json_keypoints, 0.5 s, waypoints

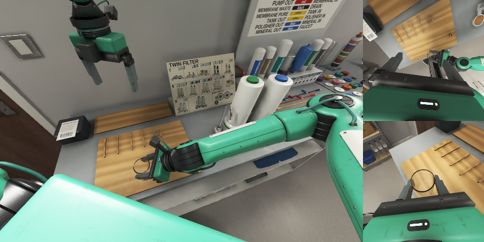R 298 225 110, -15 80 -58, 98 19 1, 56. L 403 301 383, 0 0 -100, 0 -100 0, 110. Base. Head 17 47. Camera 131 26 594, 65 20 -73, 29 -96 0
{"right": {"points": [316.1, 128.9, 179.2, 260.6, 217.8, 109.5, 335.0, 232.4, 110.2]}, "left": {"points": [403.0, 300.8, 503.5, 402.8, 235.6, 383.6, 402.6, 365.6, 383.3]}, "base": [0.0, 0.0, 0.000], "head": [0.294, 0.819]}

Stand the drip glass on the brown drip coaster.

{"right": {"points": [338.6, 60.7, 260.9, 357.4, 163.2, 192.2, 417.5, 129.6, 193.1]}, "left": {"points": [402.8, 299.3, 504.0, 402.8, 234.3, 384.0, 402.6, 364.3, 384.0]}, "base": [-0.1, 0.1, 0.000], "head": [0.291, 0.820]}
